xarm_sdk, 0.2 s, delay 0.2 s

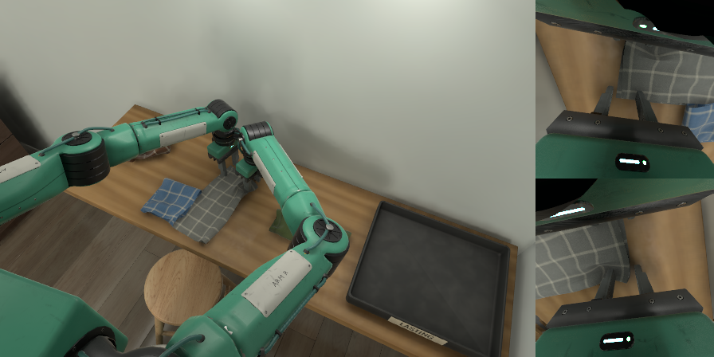R 702 -144 14, -2 8 -100, 93 -37 -5, 37. L 734 -56 14, -6 -6 -100, -93 38 4, 42. Base. Camera 85 -393 927, 57 18 -80, 31 -95 0
right.set_servo_cartesian([701.6, -143.8, 13.9, -177.4, -4.0, 68.3])
right.set_gripper_position(282)
left.set_servo_cartesian([734.0, -55.6, 14.0, 177.8, -4.4, -112.0])
left.set_gripper_position(326)
base.move(0.0, 0.0, 0.0)

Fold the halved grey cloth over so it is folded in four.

right.set_servo_cartesian([700.1, -143.1, 9.6, -177.8, -4.2, 68.3])
right.set_gripper_position(236)
left.set_servo_cartesian([731.7, -55.0, 10.4, 178.3, -4.7, -112.0])
left.set_gripper_position(272)
